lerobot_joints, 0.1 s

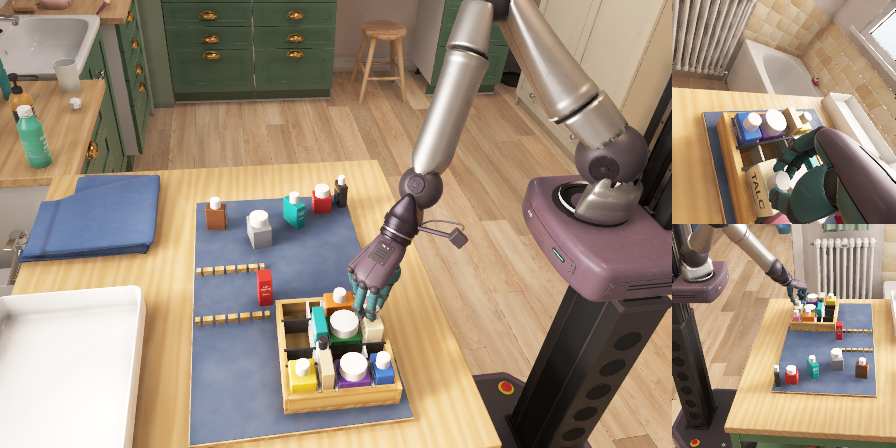R joints 43 51 46 122 26 -8 -85, 475 67 112, 3 -1 -100, 75 66 1, 16, tips 15 32 124, 24 63 125, 6 63 125, -11 43 56, -22 42 51. Torso joints 811. Base. Camera 707 745 872, -17 -76 -63, -98 17 6
{"j1.pos": 42.7, "j2.pos": 51.1, "j3.pos": 46.0, "j4.pos": 122.4, "j5.pos": 25.6, "j6.pos": -7.9, "j7.pos": -84.6, "grip.pos": 17, "thumb_x.pos": 15.1, "thumb_y.pos": 31.8, "thumb_z.pos": 123.9, "index_x.pos": 23.5, "index_y.pos": 62.9, "index_z.pos": 124.8, "middle_x.pos": 5.6, "middle_y.pos": 62.8, "middle_z.pos": 124.8, "ring_x.pos": -10.5, "ring_y.pos": 43.4, "ring_z.pos": 55.7, "little_x.pos": -22.0, "little_y.pos": 42.1, "little_z.pos": 51.1, "t1.pos": 810.6, "forward.pos": 0.0, "left.pos": 0.0, "turn_left.pos": 0.0}

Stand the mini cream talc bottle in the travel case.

{"j1.pos": 42.7, "j2.pos": 52.7, "j3.pos": 45.8, "j4.pos": 122.2, "j5.pos": 24.8, "j6.pos": -8.9, "j7.pos": -84.9, "grip.pos": 1, "thumb_x.pos": 16.1, "thumb_y.pos": 47.6, "thumb_z.pos": 118.8, "index_x.pos": 22.8, "index_y.pos": 55.2, "index_z.pos": 122.9, "middle_x.pos": 5.6, "middle_y.pos": 54.2, "middle_z.pos": 121.2, "ring_x.pos": -10.8, "ring_y.pos": 43.7, "ring_z.pos": 55.4, "little_x.pos": -21.4, "little_y.pos": 41.5, "little_z.pos": 51.7, "t1.pos": 810.7, "forward.pos": -0.1, "left.pos": -0.2, "turn_left.pos": 0.0}
